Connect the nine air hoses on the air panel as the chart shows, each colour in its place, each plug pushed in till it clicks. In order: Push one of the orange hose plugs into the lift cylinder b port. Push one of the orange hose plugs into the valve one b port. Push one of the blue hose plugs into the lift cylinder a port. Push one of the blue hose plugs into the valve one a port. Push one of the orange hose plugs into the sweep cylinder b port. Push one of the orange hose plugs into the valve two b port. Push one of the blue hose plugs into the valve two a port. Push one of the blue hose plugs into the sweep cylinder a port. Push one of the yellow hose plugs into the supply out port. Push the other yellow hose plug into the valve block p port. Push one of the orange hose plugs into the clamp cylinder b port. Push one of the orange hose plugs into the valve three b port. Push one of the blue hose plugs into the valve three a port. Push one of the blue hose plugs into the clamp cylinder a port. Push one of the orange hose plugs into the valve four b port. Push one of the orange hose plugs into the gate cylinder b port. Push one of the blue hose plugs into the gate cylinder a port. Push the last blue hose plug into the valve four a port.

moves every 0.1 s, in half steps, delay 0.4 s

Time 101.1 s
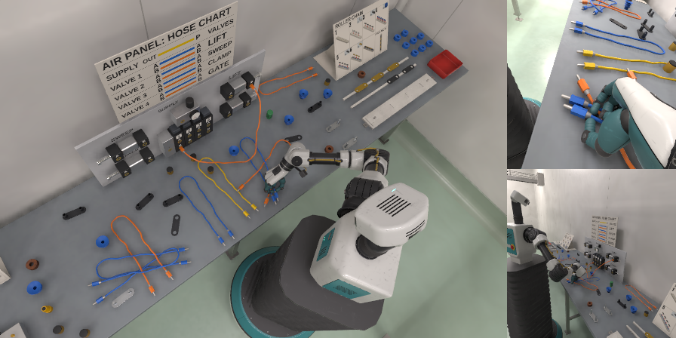C564 R565862392511593466406499466000t518536607i519557607m507544574r490540566l479539560e652788398

Ri502489495m500500497r500500497
Rt501511494m500500497r500500497l501500497
Ri500490495m500500497
R504504498m500500497r500500497
Ri501489495m500500497r500500497l500500498
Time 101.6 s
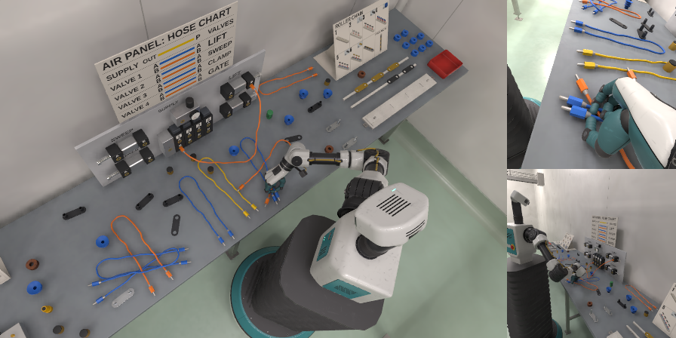C564 R566863393512593466406499466000t518537605i521555606m507544571r490540563l479539557e652788398

Rm500500497l500500498
Rm500500497r500501497l500501498
Rt501512494m500500497
Rm500501498l500501499
R503504499m500501498r499501499l500501499
